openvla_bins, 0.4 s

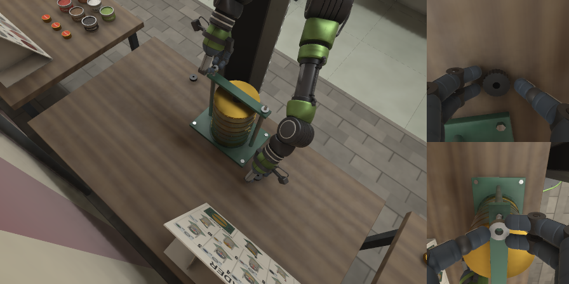R 3 -212 782, -6 46 89, 58 -70 40, 14, tips 0 -16 129, 12 15 131, -12 14 130. L 148 111 887, -5 46 89, -83 48 -30, 38, tips 0 28 145, 12 -27 146, -12 -27 146. Base. Camera 851, 6 -46 -89

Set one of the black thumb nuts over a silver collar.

127 134 139 128 128 128 23 128 128 128 128 128 128 128 128 128 128 128 128 128 128 128 50 128 124 128 128 131 128 128 130 128 128 128 128
